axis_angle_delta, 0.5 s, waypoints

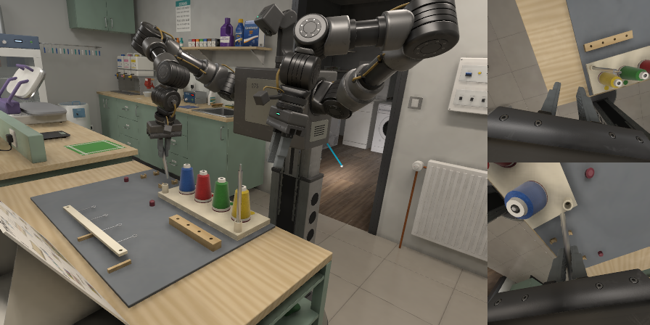R 446 -213 159, -6 -23 -97, 97 -24 0, 11. L 473 310 265, 18 -10 -98, -48 -88 0, 30. Base. Camera 1034 729 476, -70 -65 -30, -69 72 4

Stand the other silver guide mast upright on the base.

right position: 2.5 4.3 0.6; rotation: -0.94 0.27 -0.22 25.2; gripper: 0.0
left position: 0.0 0.0 0.0; rotation: -0.59 -0.50 -0.64 0.2
base: 0.0 0.0 0.0
